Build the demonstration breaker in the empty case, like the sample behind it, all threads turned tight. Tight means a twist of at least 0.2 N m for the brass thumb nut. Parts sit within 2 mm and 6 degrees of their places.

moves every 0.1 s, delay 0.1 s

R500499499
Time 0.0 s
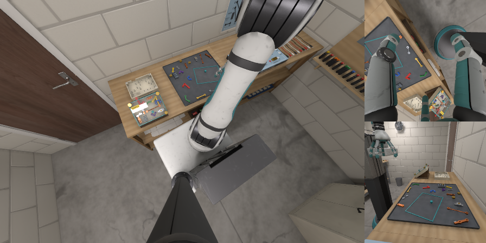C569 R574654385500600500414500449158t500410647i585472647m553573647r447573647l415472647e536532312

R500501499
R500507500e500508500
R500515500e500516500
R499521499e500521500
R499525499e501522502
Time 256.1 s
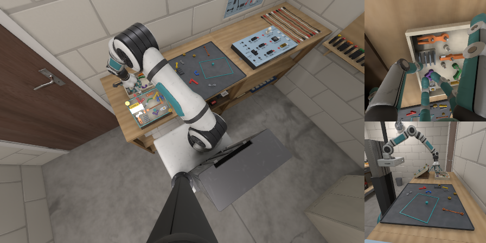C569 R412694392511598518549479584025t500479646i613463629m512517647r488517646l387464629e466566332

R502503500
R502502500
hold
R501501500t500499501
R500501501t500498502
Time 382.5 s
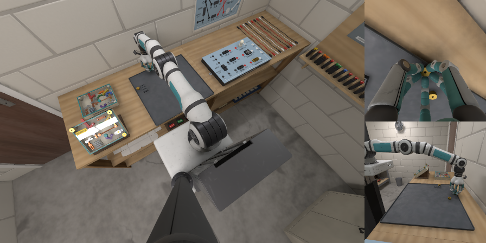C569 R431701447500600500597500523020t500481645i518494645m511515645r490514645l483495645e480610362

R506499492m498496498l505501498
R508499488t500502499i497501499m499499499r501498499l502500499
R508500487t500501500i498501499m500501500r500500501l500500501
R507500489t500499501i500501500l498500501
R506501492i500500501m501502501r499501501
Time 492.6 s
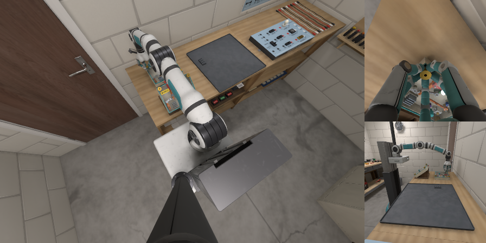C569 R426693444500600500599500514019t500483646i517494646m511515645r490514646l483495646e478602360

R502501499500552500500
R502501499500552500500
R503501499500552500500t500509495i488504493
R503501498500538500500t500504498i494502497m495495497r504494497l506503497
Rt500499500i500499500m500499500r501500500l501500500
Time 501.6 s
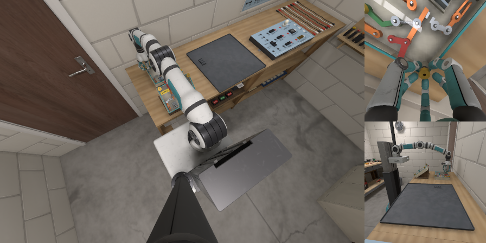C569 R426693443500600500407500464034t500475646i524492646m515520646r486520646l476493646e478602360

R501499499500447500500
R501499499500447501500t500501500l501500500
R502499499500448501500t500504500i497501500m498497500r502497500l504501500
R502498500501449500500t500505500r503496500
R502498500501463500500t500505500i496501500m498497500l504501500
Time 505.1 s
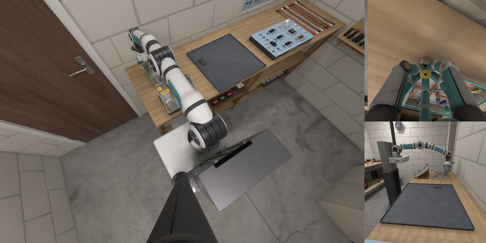C569 R426693443500600500598499480019t500483647i518495646m511515646r491514646l483495646e478602359

R501498499500553501500
R501498499500542501500t500506497i492500496m494494496r504493496l509501496
R501498499500520500500t500501500i499500500m499499500r500499500l501500500
R501498499500494500500t500499500i501500500m500501500r500501500l499500500
R501498499500469500500m500501500r499501500
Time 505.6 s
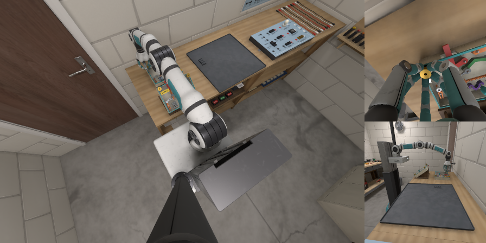C569 R426693444500600500575500434021t500481647i519495647m512516647r490515647l482495647e478602360

R501499499500453500500t500499499i500499499m501500499l499500499
R501499499500448500500i500499499m501500499r500501499
R502499499500448500500t500496499i503498499m503503499r498504499l496498500
R502499499500448500500t500494500i505497500m504505500r497505499l495498500
R501499499500448500500t500495500m504505500
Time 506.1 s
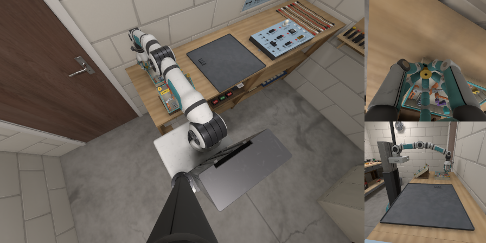C569 R426693443500600500598500521029t500477646i522493646m514519646r488518646l479494646e478602360

R501499499500448501500i502499501m501502501r498502501l497499501
R502499499500448501500i500500501m499500501
R502499499500448500500m499499501
R502499499500448500500
R502499499500448500500
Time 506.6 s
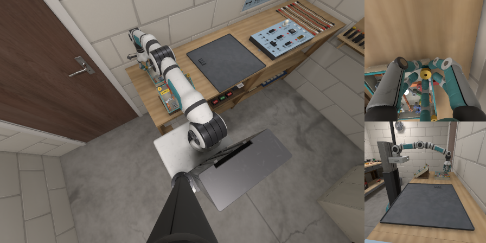C569 R426693443500600500536500593034t500475646i524492647m515521647r486520647l476493647e478602360

R502498499500448500500
R501499499500448500500
R501499499500448500500
R502499499500448500500
R502498499500448500500
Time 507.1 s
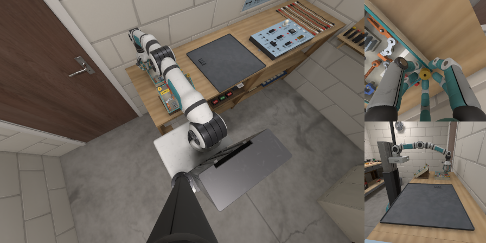C569 R426693443500600500442500582034t500475646i524492647m515521647r486520647l476493647e478602360

R501499499500448500500
R501499499500448500500
R501499499500448500500
R502498499500448501500
R502499499500448501500
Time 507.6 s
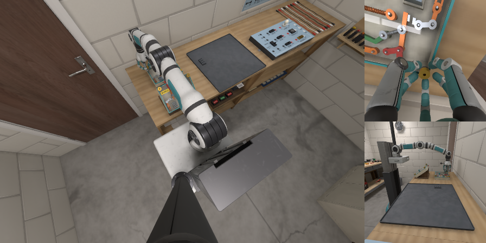C569 R426693443500600500400500497034t500475646i524492647m515521647r486520647l476493647e478602360

R502499500500448500500
R501499499500448500500
R501499499500447500500
R501498499501447500500
R502499499501448500500
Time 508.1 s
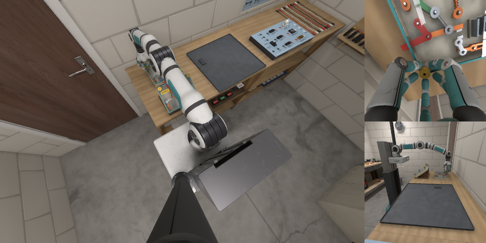C569 R426693443500600500448500414034t500475646i524492647m515521647r486520647l476493647e478602360

R502498499500448500500t500502500i498501500m498498500r501498500l503500500
R502499499500448500500t500504500i495502500m497495500r503495500l506501500
R501500499500452501500t500504500i495502500m497495500
R501499499500470500500t500505501i495502500m496495500r503495500l506502500
R502499499500489500500t500504500i494502499m496495499r504495499l506502499
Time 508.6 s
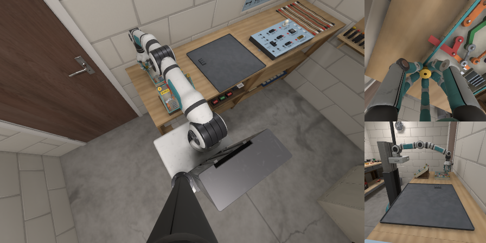C569 R426693443500600500530500405024t500479647i520494647m512516647r488516647l481494647e478602360

Rt500505500i499500500m496495500r504495500l506502500
Rt500502499i497500499m499498499r501499499l503501499
R501499499500504500500t500506497i491502496m496494496r504494496l508503495
R501500499500523500500t500509495i485504492m492489492r508490492l513504492
R501499499500542500500i487504493m492490493r507491494l512504493
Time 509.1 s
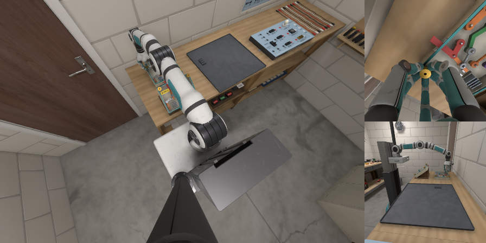C569 R426693443500600500517500402019t500481647i519495647m511514647r490514646l483495647e478602360

R502498499500550500500i487504493r506491494l512503493
R502498499500552500500t500510495i485504492m490489492r507489493l515503492
R502498499500553500500t500511494i484505491m489488491r508488492l516503491
R502498499500553500500
R502498499500552500500
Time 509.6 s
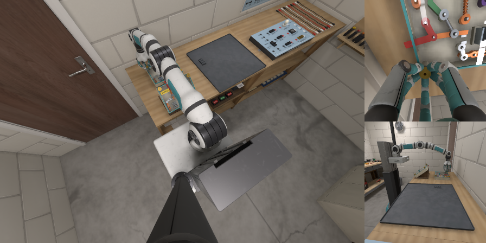C569 R426693443500600500428500430018t500481647i518495647m510514646r490513646l483495647e478602359

R502498498500552500500r509488492l517503491
R502498498500552500500
R502498498500553501500
R502498498500553501500
R502498498499552500500
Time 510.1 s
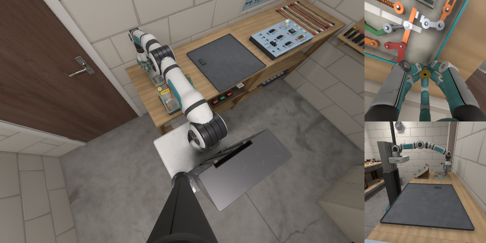C569 R426693443500600501402500522018t500482646i518496646m510514646r489513646l483495647e478601359

R502498498499552500500
R502498497500552500500i485503492r510488492
R502498497500553500500
R501498497500553500500
R501498497499552500500r510488491l518502490
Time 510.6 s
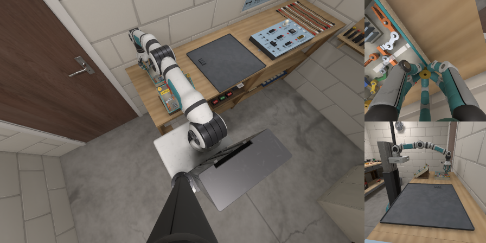C569 R427693443500600501465500594019t500482646i518496647m510514647r490514647l483495647e478602359

R501498497499552501500
R501498497500552501500
R501498497500552500500
R500498498500553500500
R500498498500553500500
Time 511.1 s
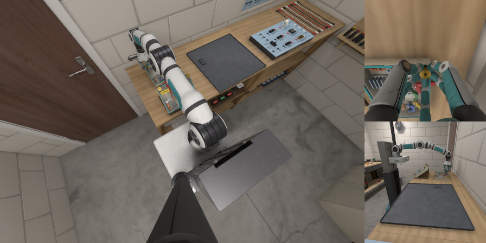C569 R427693443500600500559500581018t500482646i518496647m510514647r490514646l484495647e478602359

R500498498500552500500
R500498498500552501500
R500498498500552501500
R500497498500552500500t500510495i484502492l517501491
R500497498500552500500
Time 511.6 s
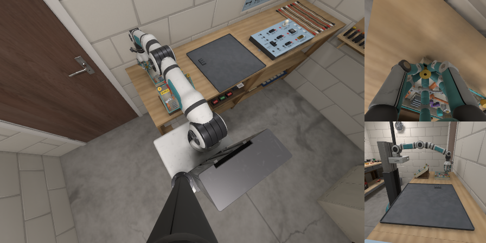C569 R427693443500600500600500495018t500482646i518495647m510514647r490513646l484495647e478602359

R500498499500553501500
R500498499500553501500m489489492r509489493
R500497499500538500500t500505497i492501496m495494496r504495496l508501496
Rt500500499i500501500m500500501r500500501l501500500
R501498499500488500500t500499500i501500500m500501500r500501500l499500500
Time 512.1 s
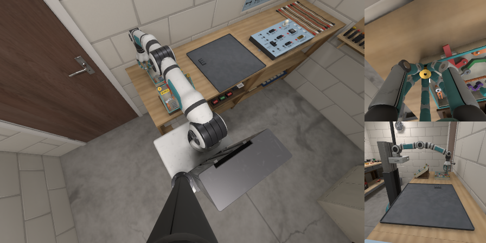C569 R426693443500600500571500429020t500481646i519495647m511514647r490514646l483495647e478602360

R501498499500464500500m500501500r499500500
R501499499500452500500t500499500i500499499r500500499l499500499
R501499499500448501500t500499500i500499499m501500499r500501499l499499499
R502499499500448501500t500495500i504497499m504504499r497505499l494498500
R502499499500448500500m505504498r497506499
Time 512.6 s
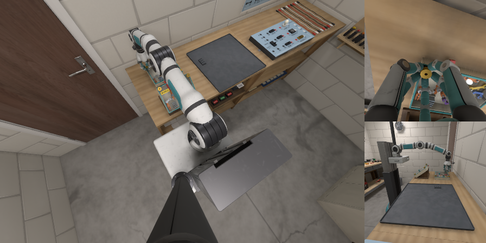C569 R426693443500600500600500505026t500478647i521494647m512518647r488516646l481494646e478602360

R502499499500448500500t500497500i503498500m504504499r497505500
R502499499500448500500m501502500
R502499499500448501500r499501501
R501499498500448501500
R502499499500448500500
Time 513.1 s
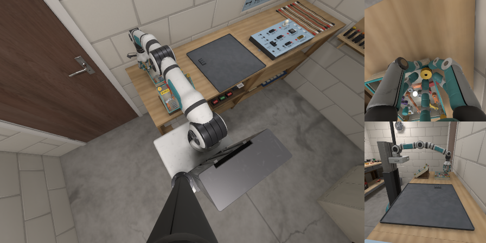C569 R426693443500600500551500586035t500475647i524492647m515521646r485521647l477493647e478601360

R502499499500448500500
R502499499500448500500
R501499499500448500500
R501499499500447500500
R501499499500447500500
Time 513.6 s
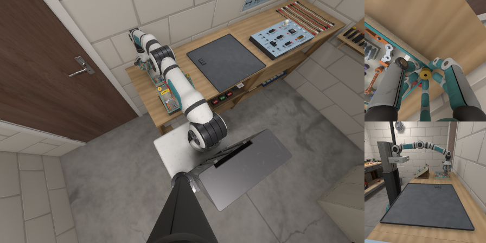C569 R426693443500600500455500589035t500475647i524492647m515521646r485521647l476493647e478602360

R502498499500448500500
R502499499500448500500
R502499499500448501500
R501499499500448501500
R501498499501448500500
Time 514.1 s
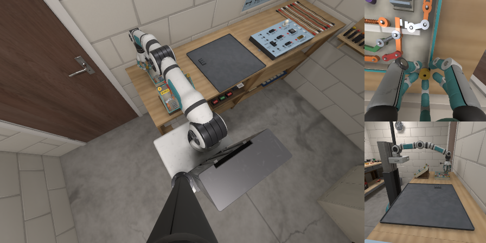C569 R426693443500600500401500512035t500475647i524492647m515521646r485521647l476493647e478602360

R501499499501448500500
R502499499500448500500
R502499499500448500500
R501499500500448500500
R501499499500448500500
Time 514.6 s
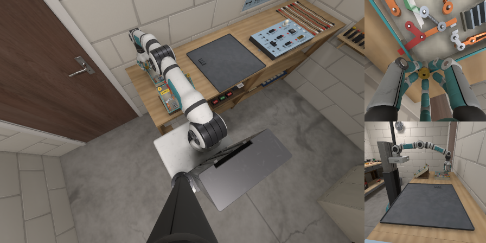C569 R426693443500600500435500424035t500475647i524492647m515521646r485521647l476493647e478602360

R502499499500448500500
R502498499500448500500t500503500i497501500m499498500r502497500l503501500
R502499499500448500500t500505500i495501500m497497500r503496500l505502500
R501499499500454501500t500505500m497497500r503496500l506502500
R501499499500474501500t500505500i495501500m497496500r503495500l506502500
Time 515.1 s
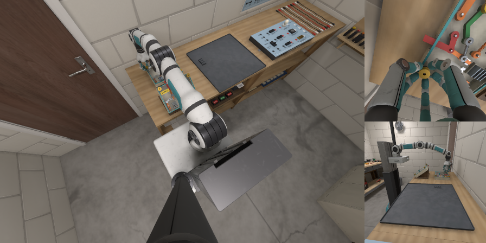C569 R427693443500600500525500403028t500479647i521493647m513519646r487518647l480494647e478602360

Rt500500499i495502500m497496500r503495500l506502500
Rt500500499i499500499m497496500r503495499l502500499
Ri500500499m497496500r504495499l501500499
R502499499500506500500m497496500r501499499
R502499499500526500500i497501499m499499499r502498499l504501498
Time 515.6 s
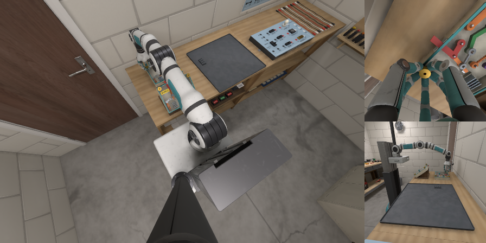C569 R427693443500600500528500404021t500478647i520493647m510514647r490514647l482494647e478602360

R501499500500544500500t500506497i490503496m495494495r505493495l511503495
R501499500500552500500t500511494i485505492m491489491r509487491l518505490
R502499499500553500500t500513493i482506490m489486489r511484489l521505488
R502498499500552500500t500512494i483505490m489487490
R503498499500552500500
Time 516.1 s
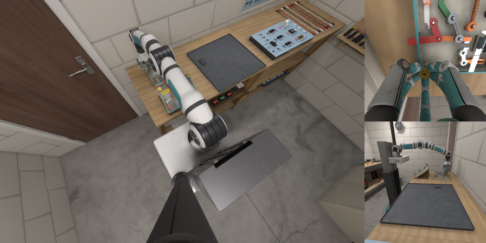C569 R426694443500600500440500420018t500480646i517495646m510512646r491513646l483496647e478602359

R503498499500552500500m489488491
R503498499500553500500l520503489
R503498498500553500500i484504491
R503498498499552500500
R503498498499552500500
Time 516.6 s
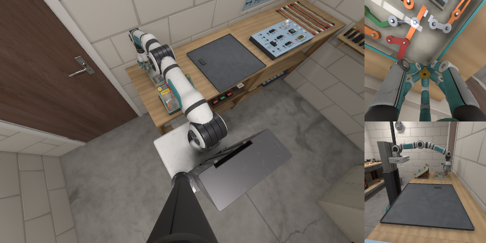C569 R426694443499600501400499506018t500481646i517495646m509513646r490513647l483496647e478601359

R503498497499553500500
R503498497499553500500m488487490l521502488
R503498497499552500500
R503498497499552500500
R503498496499552500500
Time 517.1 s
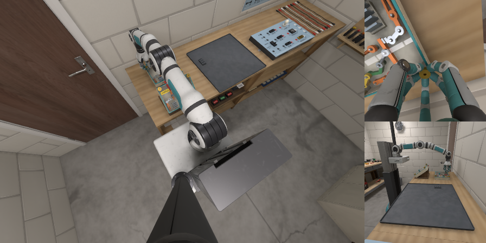C569 R427694443500600500450499587018t500481645i518496646m510513646r490513647l483496647e478602359

R502498496499553500500
R502498496499553500500
R502498496500552500500
R501498496500552500500t500510495i483502491m487487490r510483488l521501488
R501498496499552500500
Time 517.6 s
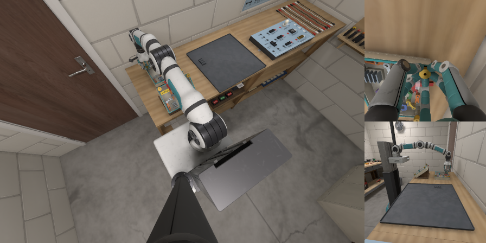C569 R427694443500600501546499589018t500481645i518496646m510514646r491513647l483496647e478601359

R501498497499552501500
R500497497500553501500
R500497497500553500500
R500498497500552500500
R499497497500552500500m485489490r509484490l520501489
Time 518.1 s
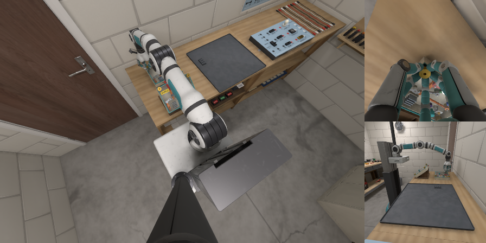C569 R427694443500600500599500511018t500480646i518493646m512512646r493513646l483497647e478601359

R499497498500553501500i483506490m483490489r507484490l521498489
R499497498500553501500
R500497499500551500500
R500497499500535500500i484508490m483491489r505484490l521496489
R500497500500515501500i483511489m487489490r503484491l520493489
